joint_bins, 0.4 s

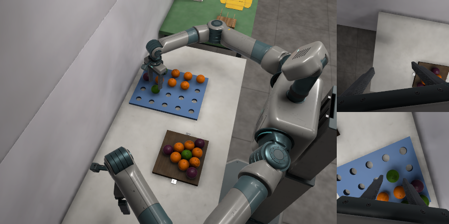R joints 83 28 -87 79 84 -89 -16, 705 -170 885, 0 0 -100, 92 -39 0, 67. L joints 105 75 -87 106 -82 106 -124, 502 505 1073, 0 0 -100, 41 -91 0, 128. Torso joints 685. Camera 244 782 2079, 21 -54 -81, -92 -40 2

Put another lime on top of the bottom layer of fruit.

117 126 126 123 120 138 127 127 128 128 128 128 128 128 128 255 128
